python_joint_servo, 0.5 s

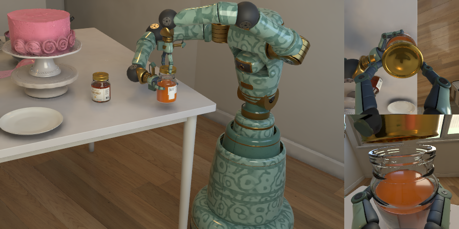R joints 92 51 -104 86 8 61 156, 445 -76 846, -8 100 0, 100 8 0, 57, tips 0 -32 95, 0 36 96. L joints 136 -8 -124 63 -40 78 121, 451 -89 909, 0 0 -100, 40 92 0, 53, tips 0 33 96, 0 -31 97. Torso joints 211. Camera 1499 995 1438, -64 -64 -42, -72 69 5
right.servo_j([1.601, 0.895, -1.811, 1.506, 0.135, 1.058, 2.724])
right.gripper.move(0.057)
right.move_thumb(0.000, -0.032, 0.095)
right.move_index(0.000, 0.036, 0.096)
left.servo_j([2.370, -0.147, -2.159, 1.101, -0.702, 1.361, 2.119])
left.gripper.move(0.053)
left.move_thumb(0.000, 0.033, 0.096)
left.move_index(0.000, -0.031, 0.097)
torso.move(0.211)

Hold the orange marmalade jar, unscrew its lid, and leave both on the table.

right.servo_j([1.602, 0.896, -1.811, 1.507, 0.135, 1.057, 2.726])
right.gripper.move(0.042)
right.move_thumb(0.000, 0.004, 0.084)
right.move_index(0.000, -0.020, 0.066)
left.servo_j([2.393, -0.153, -2.138, 1.044, -0.685, 1.428, 2.100])
left.gripper.move(0.038)
left.move_thumb(0.000, 0.006, 0.090)
left.move_index(0.000, 0.010, 0.081)
